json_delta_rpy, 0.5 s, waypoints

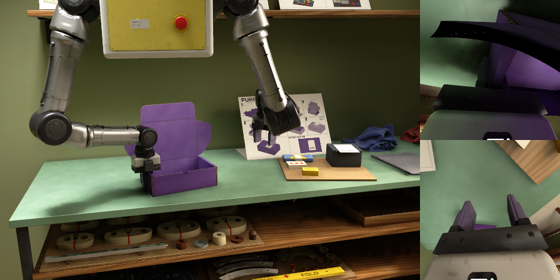R 353 -371 128, 0 0 -100, -75 -67 0, 63. L 171 87 27, 0 0 -100, 38 -92 0, 9. Base. Camera -1208 -107 534, 97 -3 -25, -3 -100 -1

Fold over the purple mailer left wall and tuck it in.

{"right": {"position": {"x": 42.8, "y": -66.2, "z": -5.2}, "rotation": {"roll": 0.0, "pitch": -0.1, "yaw": -21.3}}, "left": {"position": {"x": 0.2, "y": -0.2, "z": -0.5}, "grip": 0.00}}
